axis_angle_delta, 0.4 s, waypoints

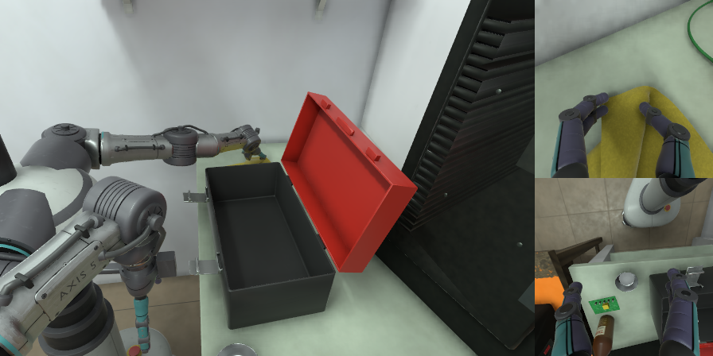R 220 -220 221, 0 0 -100, 0 100 0, 83, tips 0 -50 96, 8 49 97, -8 49 97. L 478 469 25, 26 62 -74, 86 -50 -12, 31, tips 0 22 96, 8 -21 97, -8 -21 97. Camera 300 -511 634, 18 80 -57, 98 -18 6

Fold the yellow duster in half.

right position: 0.0 0.0 0.0; thumb: 0.0 0.0 0.0; index: 0.0 0.0 0.0; middle: 0.0 0.0 0.0
left position: -0.1 0.0 -1.4; rotation: 0.68 0.16 0.72 0.7; gripper: 3.1; thumb: 0.0 0.0 0.0; index: 0.0 0.0 0.0; middle: 0.0 0.0 0.0
